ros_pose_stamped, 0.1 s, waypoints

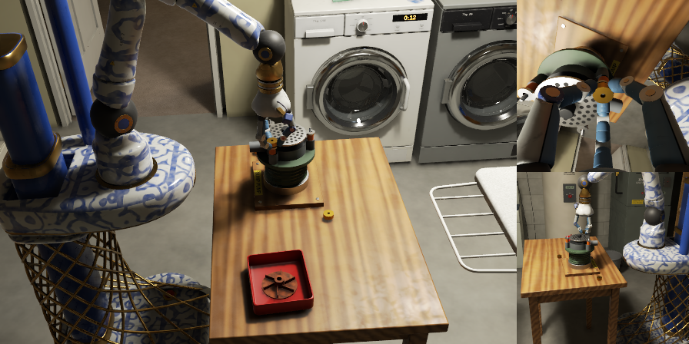R 442 -27 987, 0 0 -100, -99 14 0, 19, tips 0 -16 146, 15 8 146, -16 10 146. Base. Camera 410 -1196 1784, -1 80 -61, 100 -3 -4
pose: {position: {x: 0.4416, y: -0.0268, z: 0.9866}, orientation: {x: -0.657, y: 0.754, z: 0.001, w: 0.002}}
gripper: {position: 0.0187}
thumb: {thumb_x: 0.0000, thumb_y: -0.0165, thumb_z: 0.1459}
index: {index_x: 0.0153, index_y: 0.0075, index_z: 0.1461}
middle: {middle_x: -0.0157, middle_y: 0.0097, middle_z: 0.1455}
base: {forward: 0.0000, left: 0.0000, turn_left: 0.000}

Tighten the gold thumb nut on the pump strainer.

pose: {position: {x: 0.4417, y: -0.0268, z: 0.9865}, orientation: {x: -0.663, y: 0.749, z: 0.001, w: 0.000}}
gripper: {position: 0.0043}
thumb: {thumb_x: 0.0000, thumb_y: 0.0047, thumb_z: 0.1340}
index: {index_x: -0.0151, index_y: -0.0022, index_z: 0.1271}
middle: {middle_x: 0.0098, middle_y: -0.0085, middle_z: 0.1267}
base: {forward: 0.0000, left: -0.0001, turn_left: 0.000}
